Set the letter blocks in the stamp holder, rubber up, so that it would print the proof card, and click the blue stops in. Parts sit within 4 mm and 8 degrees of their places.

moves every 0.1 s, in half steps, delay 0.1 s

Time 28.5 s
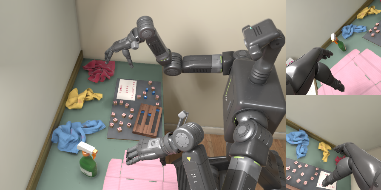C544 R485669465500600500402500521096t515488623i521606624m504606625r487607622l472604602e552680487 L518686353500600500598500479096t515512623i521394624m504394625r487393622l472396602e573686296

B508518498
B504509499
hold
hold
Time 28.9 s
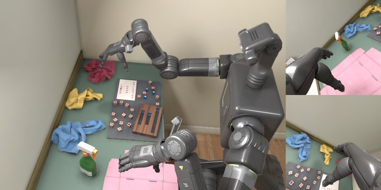C544 R482669461500600500402500521096t515488623i521606624m504606625r487607622l472604602e549680483 L514685349500600500598500479096t515512623i521394624m504394625r487393622l472396602e569686292

hold
hold
hold
hold
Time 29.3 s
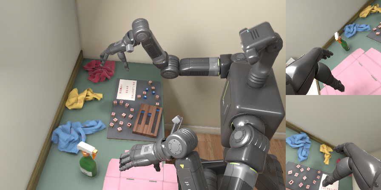C544 R482669461500600500402500521096t515488623i521606624m504606625r487607622l472604602e549680483 L514685350500600500598500479096t515512623i521394624m504394625r487393622l472396602e570686292

hold
hold
hold
hold
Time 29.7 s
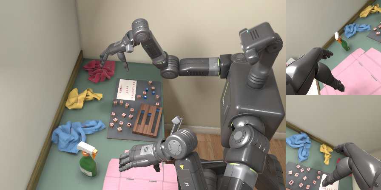C544 R482669461500600500402500521096t515488623i521606624m504606625r487607622l472604602e549680483 L515685350500600500598500479096t515512623i521394624m504394625r487393622l472396602e569686292

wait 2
Ri499500500m500490500r500497501
Ri497500500m500466493r500476499l501488505
Ri495500500m501446471r501442481l505457504
Ri495500500m502452457r502441455l507438480
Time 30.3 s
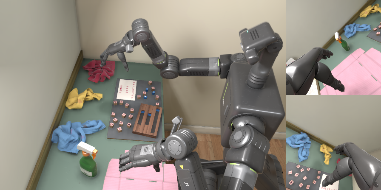C544 R482669461500600500402500521091t515488623i519606624m504581622r487589622l473596606e549680483 L514685350500600500598500479096t515512623i521394624m504394625r487393622l472396602e569686292

Rm501475463r503464451l505452456
Rl503480459
Rm501498493
Rm501499495r500500497l500501492
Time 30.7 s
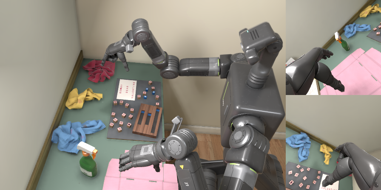C544 R482669461500600500402500521072t515488623i515605624m506544579r490539571l479538565e549680483 L514685350500600500598500479096t515512623i521394624m504394625r487393622l472396602e569686292

Rt500501500i500496501m500500496r500501495
R505502505500496500500t500506502i500488502r500501496l500500497
R505512507500490500500t500511501i500483501e504510518
R508530515500480500500t500515501i500486501e514522543
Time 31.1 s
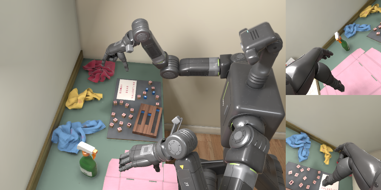C544 R483669462500600500402500520064t515491624i515597625m506544575r490540566l479539560e549681484 L514685350500600500598500479096t515512623i521394624m504394625r487393622l472396602e569686292

R509548523500466500500i500489500e523534566
R512570533500452500500t500510500i500488500e536544588
R515592538498438500500t500511500i500489500e550548604
R518606542498430500500t500511500i500489500e559554597
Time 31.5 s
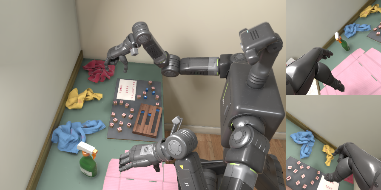C544 R484679466500600501400500496040t515507625i515579626m506544575r490540566l479539560e555688499 L514685350500600500598500479096t515512623i521394624m504394625r487393622l472396602e569686292

R518610542498426500500t500510500i500495500e560558575
R517612540498426500500t500509500i500494500
R515612540498426500500t500509500i500495500
R516614542498424500500t500504499i500491498m500500499
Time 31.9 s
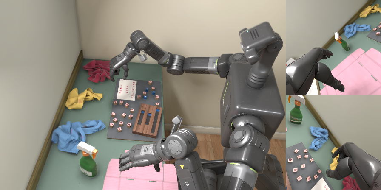C544 R487700473500600501413500451023t515520625i515571626m506544574r490540566l479539560e566698510 L515685350500600500598500479096t515512623i521394624m504394625r487393622l472396602e570686292

R516614542500424500500t500500499i500498500m501500500
R515612536500426500500t500501500i500499500
R512612531500428502500t501516496i502486496m500500499r500500498l500501498
R509602519498434502500t500499500i500501500m499500499r500500499l500500499
